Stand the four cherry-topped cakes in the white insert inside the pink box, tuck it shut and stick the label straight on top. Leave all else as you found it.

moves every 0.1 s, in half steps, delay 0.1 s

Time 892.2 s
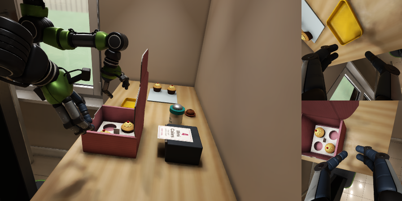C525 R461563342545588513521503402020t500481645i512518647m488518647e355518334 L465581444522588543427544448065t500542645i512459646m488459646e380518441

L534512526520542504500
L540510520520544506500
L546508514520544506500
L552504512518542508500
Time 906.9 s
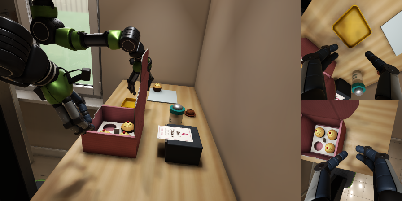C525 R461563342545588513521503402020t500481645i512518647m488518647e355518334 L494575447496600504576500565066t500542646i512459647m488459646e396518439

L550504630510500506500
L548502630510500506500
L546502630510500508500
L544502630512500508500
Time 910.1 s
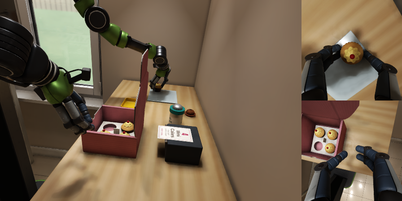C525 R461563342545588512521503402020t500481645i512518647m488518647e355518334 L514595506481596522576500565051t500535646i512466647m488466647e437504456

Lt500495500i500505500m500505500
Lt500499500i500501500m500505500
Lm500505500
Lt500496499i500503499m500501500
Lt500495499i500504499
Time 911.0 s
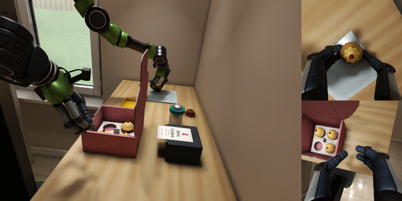C525 R462563342545588512521503402020t500481645i512518647m488518647e355518334 L514595506481596522576500565045t500532645i512469647m488470646e437504456

hold
hold
L496496498
hold
hold
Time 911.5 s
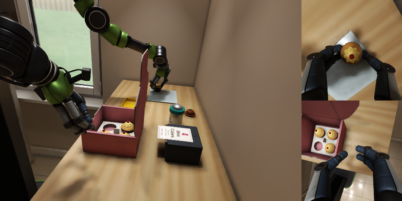C525 R461563342545588512521503402020t500481645i512518647m488518647e355518334 L514595506481596522576500565044t500531645i512469647m488470646e437504456

hold
L498474498
L496454496
L492438482
L482440464
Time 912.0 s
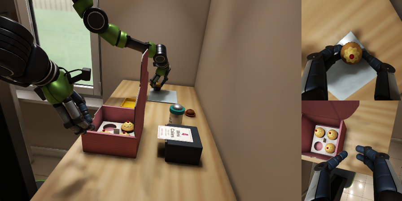C525 R462563342545588512521503402020t500481645i512518647m488518647e355518334 L514590505481596523576500565044t500531645i512469647m488470646e433506455

L468444434
L456450408
L448458388
L444464378
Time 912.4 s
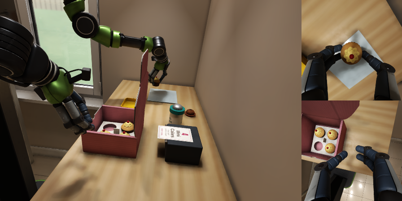C525 R461563342545588512521503402020t500481645i512518647m488518647e355518334 L508580491482596523576499565044t500531645i512469647m488470646e421513447

L440470376500498502500
L440472376
L438472378
L438470378500498500500
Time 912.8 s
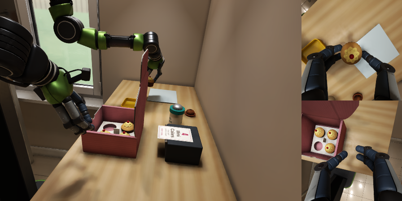C525 R461563342545588512521503402020t500481645i512518647m488518647e355518334 L498575470481595523576499565044t500531645i512469647m488470646e408516441

L438472378500496500500
L440476376
L444482374
L446486372
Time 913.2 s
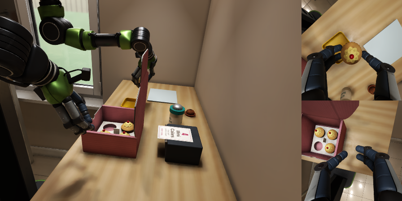C525 R461563342545588513521503402020t500481645i512518647m488518647e355518334 L488571452481595523575499566044t500531645i512469647m488470646e399518438

L448490372
L448492372
L450494370498498502500
L450496370
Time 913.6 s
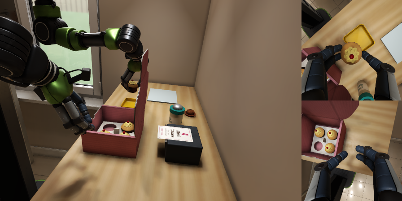C525 R461563342545588513521503402020t500481645i512518647m488518647e355518334 L479569430481595523575499566043t500531645i512470647m488470646e396518437

L450498370
L450500370
L452504374
L456510384
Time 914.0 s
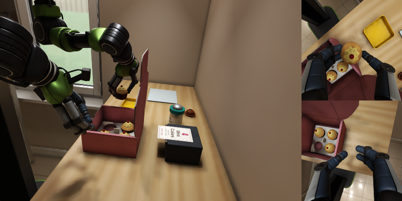C525 R461563342545588513521503402020t500481645i512518647m488518647e355518334 L471569407481595523575499567043t500531645i512470647m488470646e399518433

L466516408
L476520436498498500500
L486514466
hold
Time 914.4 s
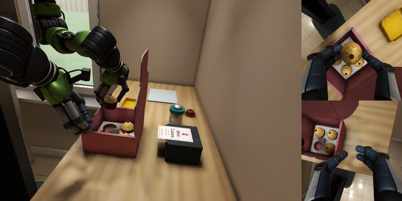C525 R461563342545588513521503402020t500481645i512518647m488518647e355518334 L465572392481595523574499567043t500531645i512470646m488470646e401517428

hold
hold
hold
hold
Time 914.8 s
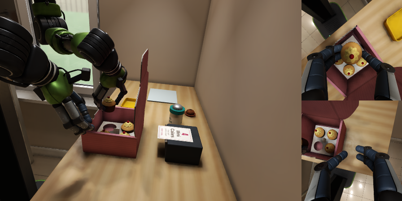C525 R461563342545588513521503402020t500481645i512518647m488518647e355518334 L465572391480596522574500567043t500531645i512470646m488470646e401517428

L500500502
hold
hold
L500500502
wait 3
L498518500
L498538500
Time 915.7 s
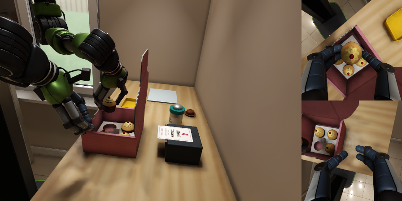C525 R461563342545588513521503402020t500481645i512518647m488518647e355518334 L465573392480596522574500567043t500531645i512470646m488471646e401517428

L498560502
L498566502
L498562502
L498552500
